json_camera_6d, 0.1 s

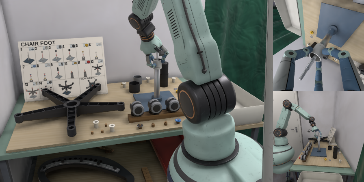R 92 -135 1189, 30 59 75, -95 21 22, 35, tips 0 -27 147, 16 10 143, -26 16 147. Base. Camera 581, -2 -92 -40
{"arm": {"position": [0.092, -0.135, 1.189], "rotation": [0.024, 0.779, -0.627, -0.954, 0.205, 0.219], "gripper": 0.035, "thumb": [0.000, -0.027, 0.147], "index": [0.016, 0.010, 0.143], "middle": [-0.026, 0.016, 0.147]}, "base": [0.000, 0.000, 0.000]}

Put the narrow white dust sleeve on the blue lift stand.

{"arm": {"position": [0.092, -0.117, 1.197], "rotation": [0.025, 0.779, -0.626, -0.954, 0.206, 0.219], "gripper": 0.020, "thumb": [0.000, -0.018, 0.144], "index": [0.017, 0.010, 0.144], "middle": [-0.016, 0.004, 0.142]}, "base": [0.000, 0.000, 0.000]}
